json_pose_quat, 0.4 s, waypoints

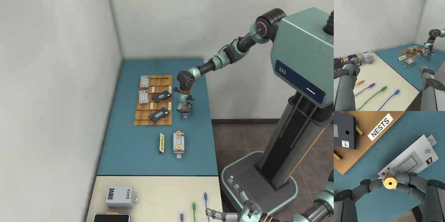R 375 -413 36, 0 0 -100, -93 -38 0, 25, tips 0 -22 129, 12 20 130, -12 21 131. L 573 162 225, 37 -91 -18, -93 -38 0, 126, tips 0 75 145, 12 -74 147, -12 -74 147. Base. Camera 878 389 1095, -29 -60 -75, -88 47 -4
{"right": {"position": [0.375, -0.413, 0.036], "rotation": [0.000, -0.830, 0.558, 0.002], "gripper": 0.025, "thumb": [0.000, -0.022, 0.129], "index": [0.012, 0.020, 0.130], "middle": [-0.012, 0.021, 0.131]}, "left": {"position": [0.573, 0.162, 0.225], "rotation": [0.356, 0.639, -0.430, 0.530], "gripper": 0.126, "thumb": [0.000, 0.075, 0.145], "index": [0.012, -0.074, 0.147], "middle": [-0.012, -0.074, 0.147]}, "base": [0.000, 0.000, 0.000]}

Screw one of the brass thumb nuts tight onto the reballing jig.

{"right": {"rotation": [-0.001, -0.986, 0.168, 0.003], "gripper": 0.027, "thumb": [0.000, -0.023, 0.129], "index": [0.012, 0.022, 0.130], "middle": [-0.012, 0.022, 0.131]}, "left": {"position": [0.573, 0.163, 0.225], "rotation": [0.356, 0.638, -0.430, 0.530]}, "base": [0.000, 0.000, 0.001]}
